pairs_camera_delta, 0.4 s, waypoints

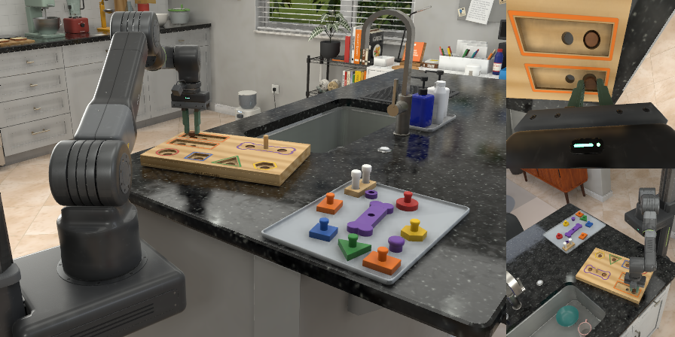R -191 -122 1684, 1 94 35, -97 -8 23, 23. Base. Camera 531, -1 -94 -35

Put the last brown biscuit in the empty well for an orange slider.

position x=+1 y=+3 z=+0 rotation rx=-0.1 ry=+0.4 rz=+0.2 grip=-4 | base forward=+0 left=+0 turn_left=+0.0
